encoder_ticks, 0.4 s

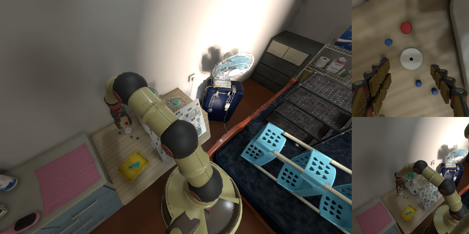R joints -7 37 27 73 2 41 28, 702 91 101, 2 2 -100, -37 -93 -3, 71. Torso joints 244. Base. Camera 37 146 965, 44 -37 -82, -64 -77 1
1966,2467,2352,2884,2065,2519,2362,71,244,0,0,2048

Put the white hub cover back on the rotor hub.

1962,2519,2360,2855,2048,2500,2245,71,244,0,0,2048
